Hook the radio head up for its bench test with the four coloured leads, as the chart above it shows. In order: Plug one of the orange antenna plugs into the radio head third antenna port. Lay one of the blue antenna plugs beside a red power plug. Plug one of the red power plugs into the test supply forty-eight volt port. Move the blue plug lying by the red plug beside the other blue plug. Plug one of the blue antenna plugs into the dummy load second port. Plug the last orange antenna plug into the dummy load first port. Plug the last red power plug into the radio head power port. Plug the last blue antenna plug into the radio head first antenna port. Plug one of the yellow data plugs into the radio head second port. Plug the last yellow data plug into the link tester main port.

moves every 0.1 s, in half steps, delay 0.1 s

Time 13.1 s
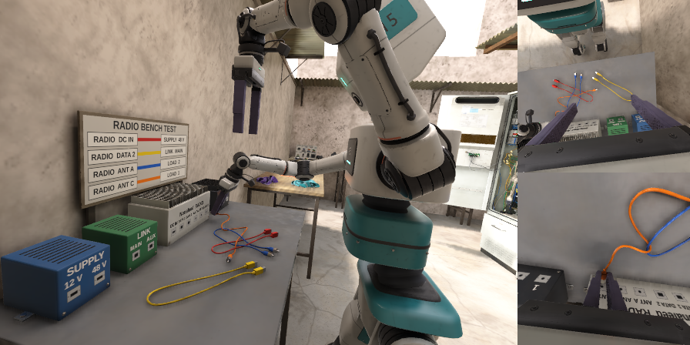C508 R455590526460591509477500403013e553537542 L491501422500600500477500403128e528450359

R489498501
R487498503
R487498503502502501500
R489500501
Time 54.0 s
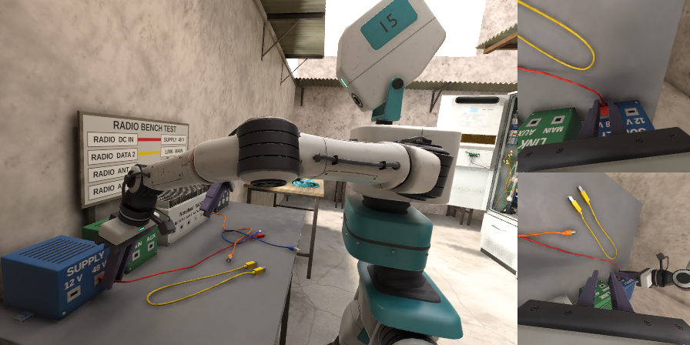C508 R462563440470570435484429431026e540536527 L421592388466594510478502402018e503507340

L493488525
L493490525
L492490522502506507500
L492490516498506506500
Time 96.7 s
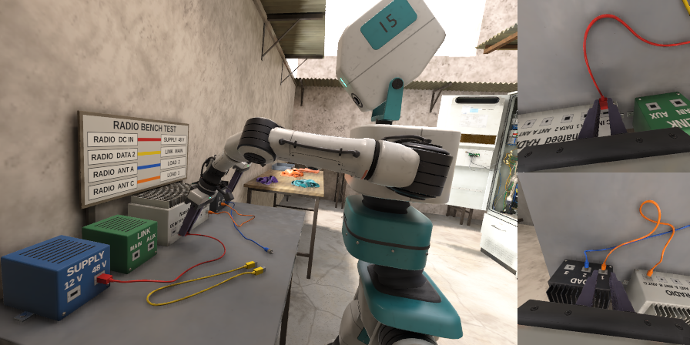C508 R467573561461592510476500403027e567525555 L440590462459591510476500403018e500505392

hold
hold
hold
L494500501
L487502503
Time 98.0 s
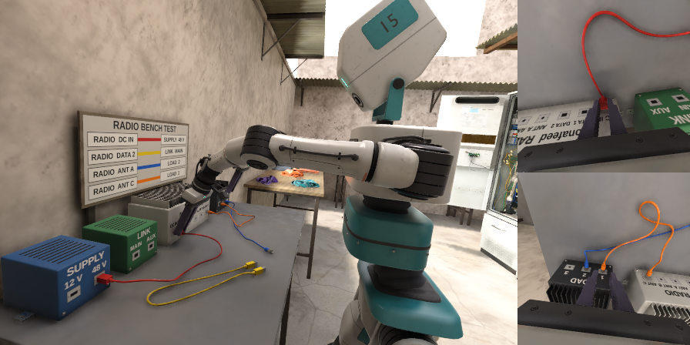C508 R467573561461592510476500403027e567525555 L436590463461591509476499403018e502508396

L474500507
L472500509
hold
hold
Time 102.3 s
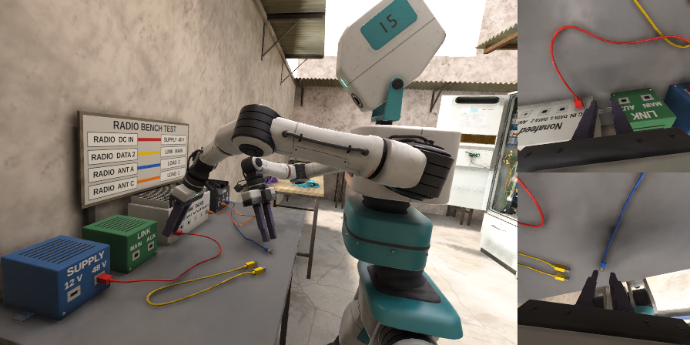C508 R515589461531591471568500573027e546540533 L434583446459591510476500403031e498499378

hold
R496524499500512500500
R494546498500524500500
R496546499
R497532500500506500500
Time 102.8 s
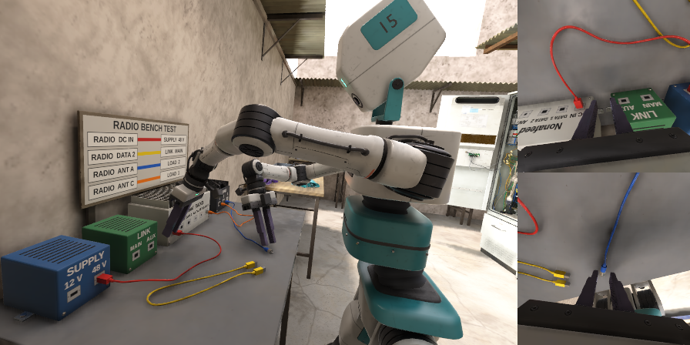C508 R515596461528591468575500566027e549543534 L434583446459591510476500403031e498499378

R498516499
R500506500
hold
R500500500500500500473
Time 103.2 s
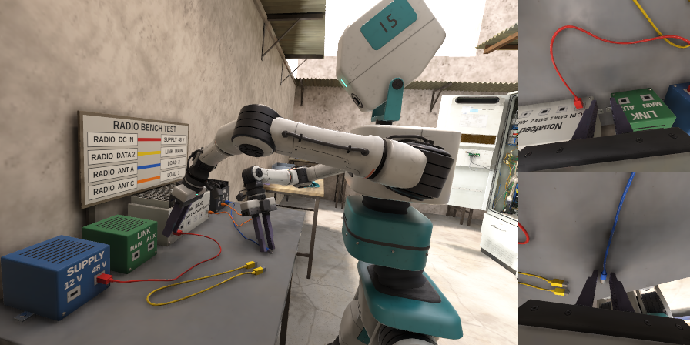C508 R514599461527591468576500565027e550544534 L434583446459591510476500403031e498499378

hold
hold
hold
hold
hold
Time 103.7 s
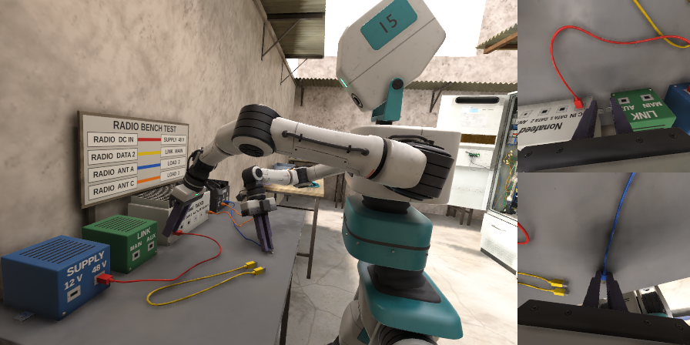C508 R514599461527591468576500565013e550544534 L434583446459591510476500403031e498499378

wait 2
R502470501503510500500
R497440507510524500500
R475436524520546498500
R454446540525566497500e490454512
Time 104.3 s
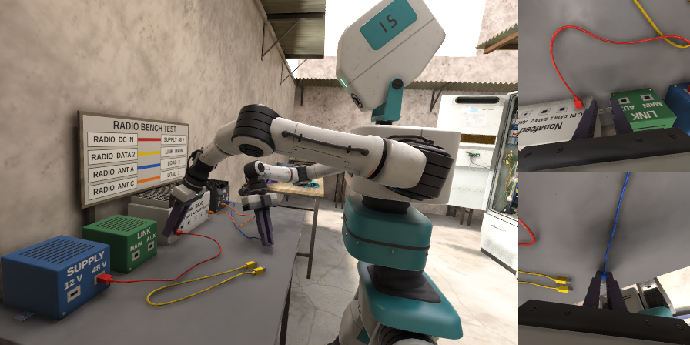C508 R513590462523593470584497554013e549539536 L434583446459591510476500403031e498499378

R440466552527576499500e493458512
R435482555524578502500
R433492554522578505500
R432496553519580508500
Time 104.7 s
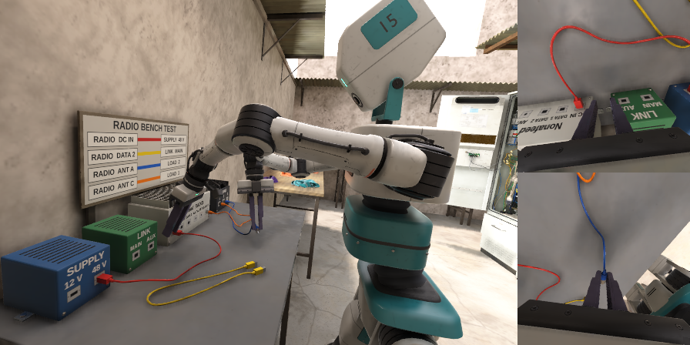C508 R500584473508597479600491497013e548532538 L434583446459591510476500403031e498499378

R430498551515582510500
R431498550511582512500
R431498547507580513500
R429500546504580514500
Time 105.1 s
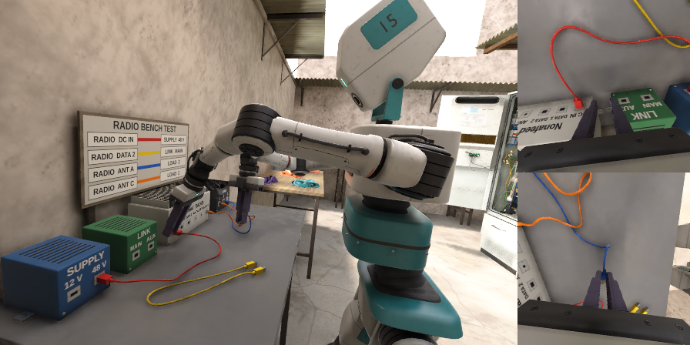C508 R485583485491599490579501439013e547531538 L434583446459591510476500403031e498499378

R427500546502580517500
R426502543498580522500e497504495
R426508540494580523500e495504493
R424514539491578524500
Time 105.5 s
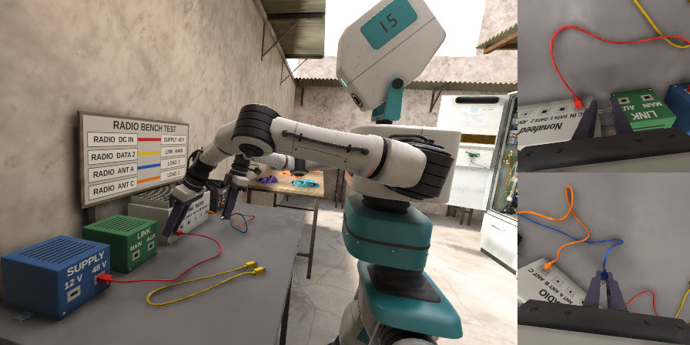C508 R468584495474597501528508404013e546532536 L434583446459591510476500403031e498499378

R425528529488570524500
R431538519490558522500
R450526511494534513500
R471508504498512506500
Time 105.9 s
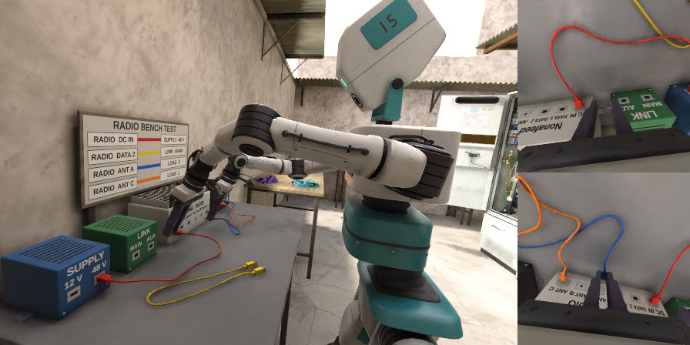C508 R453590501462592509479501402013e543536531 L434583446459591510476500403031e498499378

R486500501
hold
hold
hold
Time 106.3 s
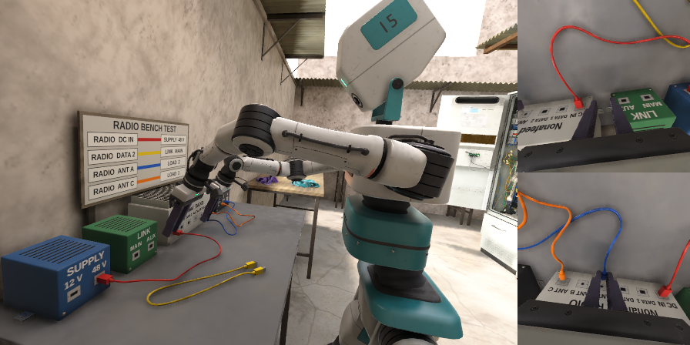C508 R450590501460591510476500403013e542536530 L434583446459591510476500403031e498499378

hold
R496502502
R490502502
R486500501
R487500503
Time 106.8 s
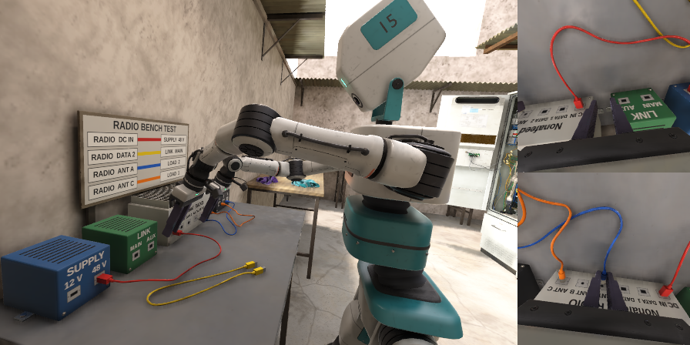C508 R448590502461592510476500403013e541536529 L434583446459591510476500403031e498499378

R489498501
R489498504
R487498503
R485498503
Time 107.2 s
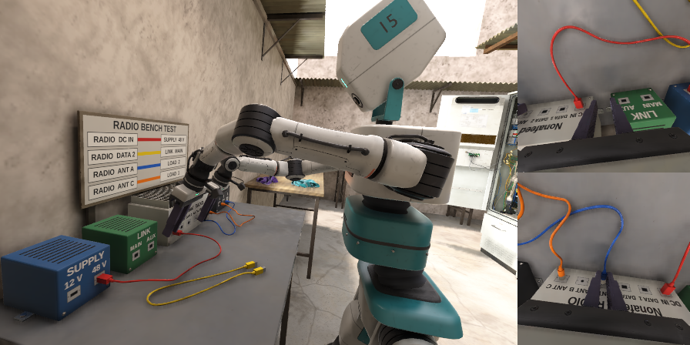C508 R447590502462592509477500403013e540535527 L434583446459591510476500403031e498499378

R482498503
R479498504
R477500507
R475500505
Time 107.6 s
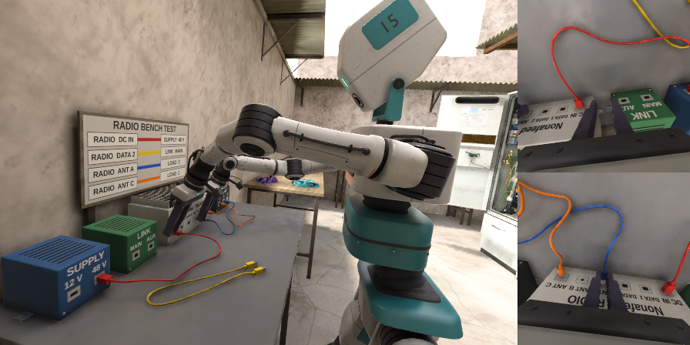C508 R445590502463592509476500403013e539534525 L434583446459591510476500403031e498499378

R478500505
hold
hold
R485500503
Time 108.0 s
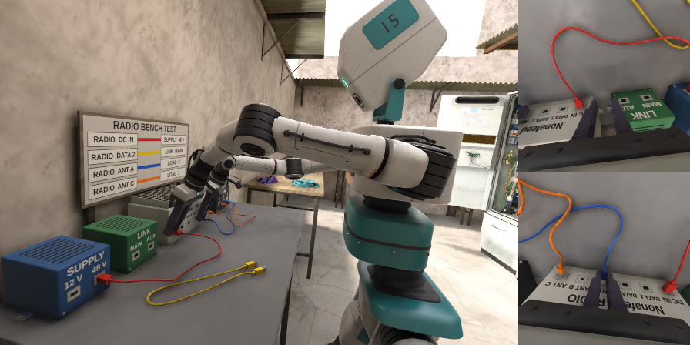C508 R445590502464593509476501403013e538534524 L434583446459591510476500403031e498499378

R490500502
R497500500
R501500498
hold
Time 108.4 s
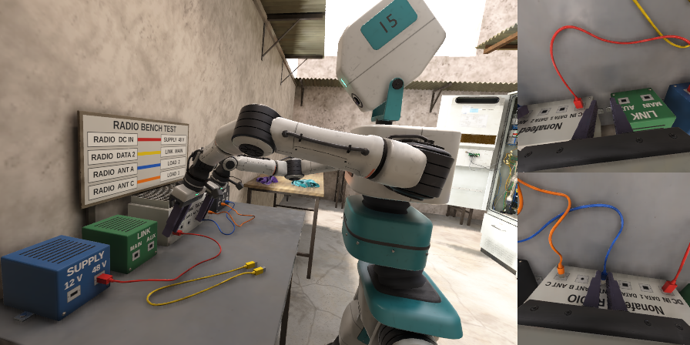C508 R445590502461592510476500403013e540535526 L434583446460591510476500403031e498499378

R501500498
hold
hold
R503500500500500500514
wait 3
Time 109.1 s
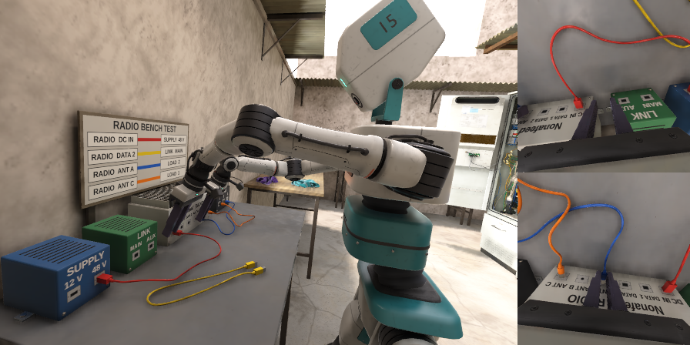C508 R445590502460591510476500403021e540535527 L434583446460591510476500403031e498499378

hold
R500500500
R507486498 L514500499493512499495
R517462495 L541500494484534497500
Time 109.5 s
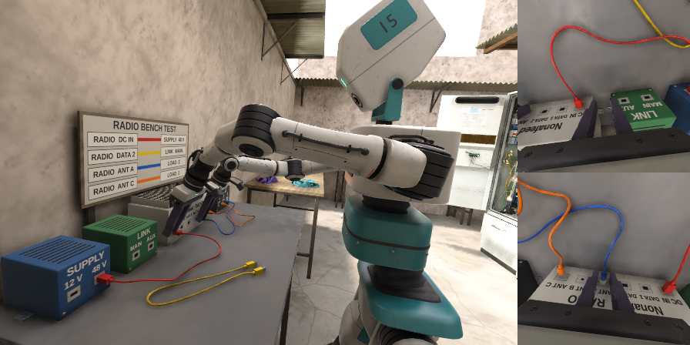C508 R446589502461591510476500403027e540535527 L435583446460591510473498404031e498499377

R531446484 L564498490475554495500
R549446468e510482523 L578498486471566494500e503474477
R559454455 L585500487469574490500e505476478
R566468448498500499500 L588500487470576489500e504482480
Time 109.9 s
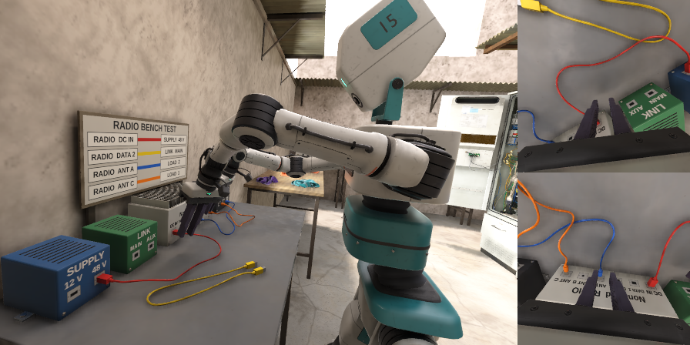C508 R456578496460591510476500403027e542532532 L451583443468594508431483430026e499494372

R565482442486500501500 L590500488473578489500e504484483
R557490446465500508500 L588500487476578488500e504486483
R553492450452500512500 L590500488478578490500e503490484
R552492452447500514500 L588498489479580488500e503490487
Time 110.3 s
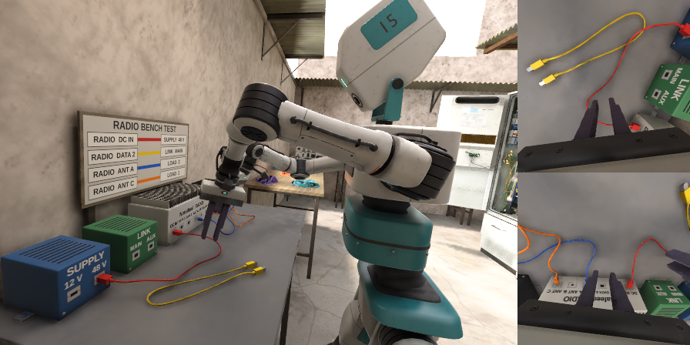C508 R469574484455589490477478405027e552537540 L471583440480598506403481486026e500491368

R545492457452500512500 L588500487482580488500e502496488
R535494467464500509500 L588504487486580486500e500502487
R522496479478500505500 L587510485487580484500e499506492
L585518487489582486500e497512497
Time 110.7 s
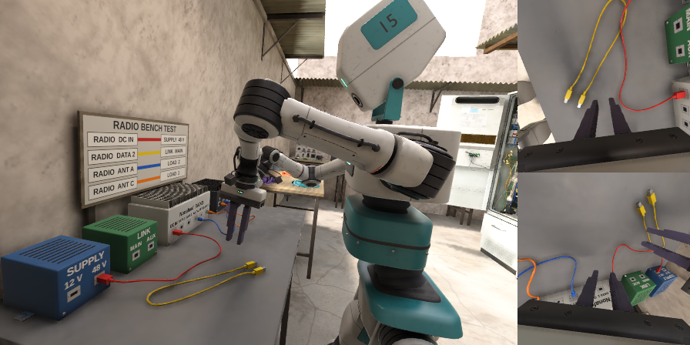C508 R477573476448579467480451415027e565544547 L491584437492600502412492547026e500490365

R501500498 L573526490492570488500e496514499
L549530493498548490500
L528526497498528493500
L511512499
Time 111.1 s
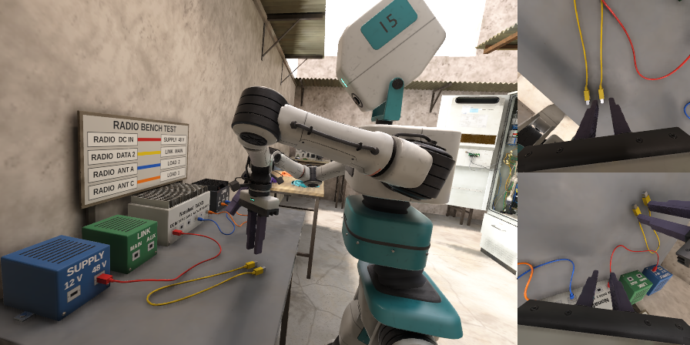C508 R477573476448578466480450416027e565544547 L503590436500600500437500578026e499494366

hold
hold
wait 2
L498524499500502500500
L498546499
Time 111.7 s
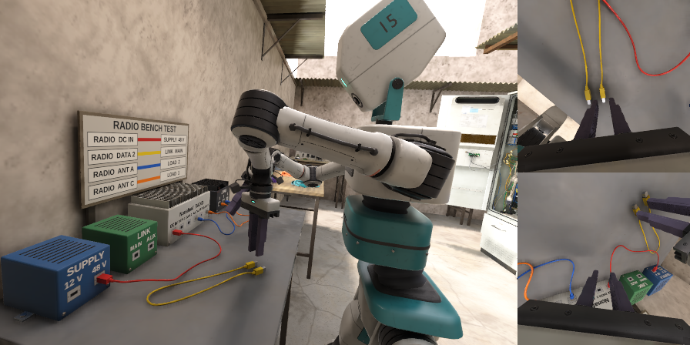C508 R477573476448579466480450416027e565544547 L503590436500600500438500578026e499496366

L500546500
L500532500
L498516499
hold
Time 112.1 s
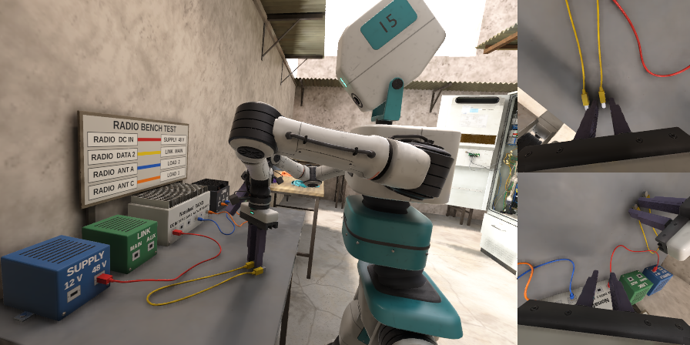C508 R477573476448579466480450416027e565544547 L503599435500600500439500579026e498500368

L500500500
L500500500500500500474
hold
hold
hold
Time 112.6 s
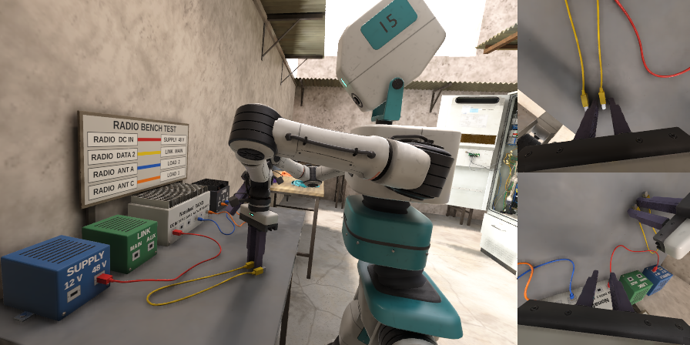C508 R477573476448579466480450416027e565544547 L503599435500600500438500579014e498500368

hold
hold
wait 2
L499472502506492499500
L495446506510480498500e507470469
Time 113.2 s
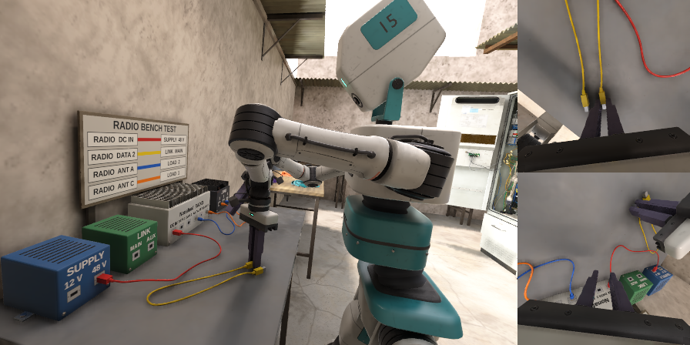C508 R477573476448579466480450416027e565544547 L503597436500600502437499577012e498499366

L485446519518456491500e507478459
L472458534527436486500e505500453
L462470544530428478500e504514454
L457480547530428476500
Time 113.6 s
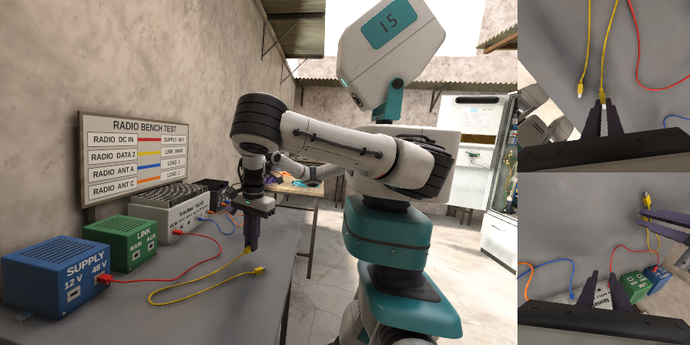C508 R477573476448579466480450416027e565544547 L497587442506598521410496542012e499498357

L457484550528430471500
L457488550526430467500
L455490549527432463500
L455488549526436459500e499536492
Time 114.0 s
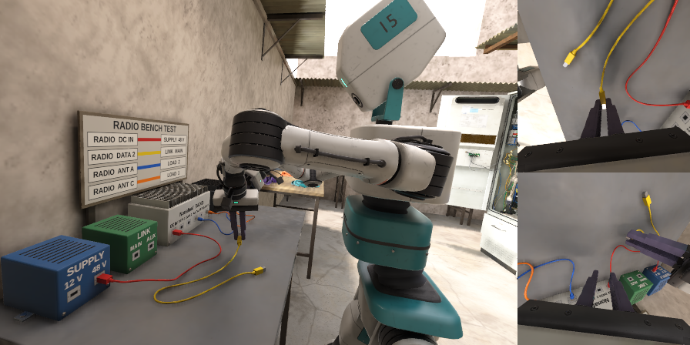C508 R477573476448579466480450416027e565544547 L488584453512588545402518491012e499506353

L454488547524438455500e498536499
L455490549525440451500e499544502
L455492549523442446500
L455490549521446442500
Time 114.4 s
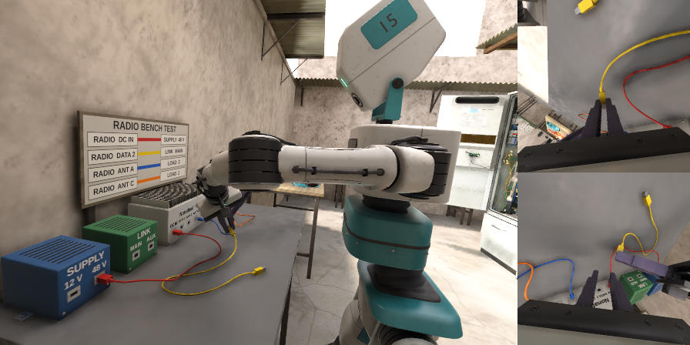C508 R477573476448579466480450416027e565544547 L477582464517573567430556456012e499515354

L458490548521450440500
L459490547519456441500
L466492539515466450500
L476496527512476463500e505540522
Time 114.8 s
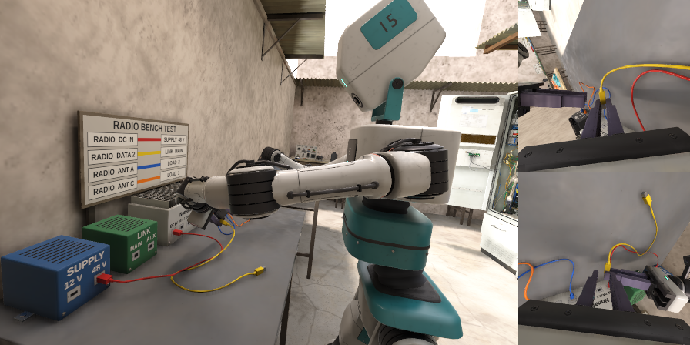C508 R477573476448579466480450416027e565544547 L468580474521554582478584450012e499527361

L487498513506488479500e507528511
L497498503502496494500
hold
L500500500
